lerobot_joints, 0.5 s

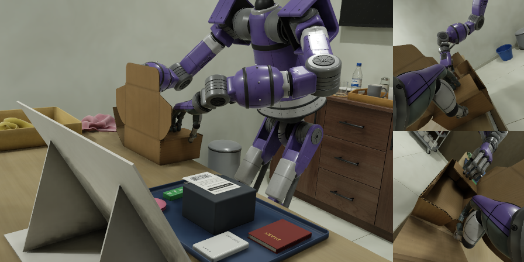R joints 53 30 -36 93 61 -66 -57, 526 -96 44, 29 -4 -96, 15 99 0, 0, tips 17 40 105, 19 54 108, 7 45 62, -10 43 56. L joints 74 51 -68 93 115 -50 -67, 469 105 87, 3 -28 -96, -10 95 -28, 54, tips 15 -12 124, 21 -82 125, 4 -81 125, -13 -82 122. Torso joints 460. Base. Camera 1156 1148 417, -56 -79 -25, -82 57 4
{"right_j1.pos": 53.5, "right_j2.pos": 30.0, "right_j3.pos": -36.2, "right_j4.pos": 92.6, "right_j5.pos": 60.9, "right_j6.pos": -65.6, "right_j7.pos": -56.7, "right_grip.pos": 0, "right_thumb_x.pos": 17.3, "right_thumb_y.pos": 40.3, "right_thumb_z.pos": 105.3, "right_index_x.pos": 18.8, "right_index_y.pos": 54.3, "right_index_z.pos": 108.1, "right_middle_x.pos": 6.8, "right_middle_y.pos": 44.7, "right_middle_z.pos": 62.3, "right_ring_x.pos": -10.0, "right_ring_y.pos": 42.8, "right_ring_z.pos": 55.5, "left_j1.pos": 73.8, "left_j2.pos": 50.9, "left_j3.pos": -68.5, "left_j4.pos": 92.6, "left_j5.pos": 114.6, "left_j6.pos": -49.9, "left_j7.pos": -67.3, "left_grip.pos": 56, "left_thumb_x.pos": 14.8, "left_thumb_y.pos": -12.1, "left_thumb_z.pos": 124.3, "left_index_x.pos": 20.9, "left_index_y.pos": -81.7, "left_index_z.pos": 125.4, "left_middle_x.pos": 4.0, "left_middle_y.pos": -80.5, "left_middle_z.pos": 124.9, "left_ring_x.pos": -12.6, "left_ring_y.pos": -82.1, "left_ring_z.pos": 121.6, "t1.pos": 459.9, "forward.pos": 0.0, "left.pos": 0.0, "turn_left.pos": 0.0}

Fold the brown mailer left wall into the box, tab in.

{"right_j1.pos": 54.0, "right_j2.pos": 29.8, "right_j3.pos": -36.2, "right_j4.pos": 92.0, "right_j5.pos": 61.0, "right_j6.pos": -65.8, "right_j7.pos": -56.9, "right_grip.pos": 0, "right_thumb_x.pos": 21.3, "right_thumb_y.pos": 61.3, "right_thumb_z.pos": 89.3, "right_index_x.pos": 23.8, "right_index_y.pos": 33.3, "right_index_z.pos": 92.0, "right_middle_x.pos": 6.8, "right_middle_y.pos": 44.7, "right_middle_z.pos": 62.3, "right_ring_x.pos": -9.9, "right_ring_y.pos": 42.8, "right_ring_z.pos": 55.5, "left_j1.pos": 75.7, "left_j2.pos": 47.3, "left_j3.pos": -73.1, "left_j4.pos": 89.3, "left_j5.pos": 105.9, "left_j6.pos": -51.2, "left_j7.pos": -63.0, "left_grip.pos": 52, "left_thumb_x.pos": 14.8, "left_thumb_y.pos": -16.1, "left_thumb_z.pos": 124.3, "left_index_x.pos": 20.9, "left_index_y.pos": -79.8, "left_index_z.pos": 125.4, "left_middle_x.pos": 4.0, "left_middle_y.pos": -82.0, "left_middle_z.pos": 125.6, "left_ring_x.pos": -12.6, "left_ring_y.pos": -78.1, "left_ring_z.pos": 121.6, "t1.pos": 459.9, "forward.pos": -0.1, "left.pos": 0.0, "turn_left.pos": 0.0}
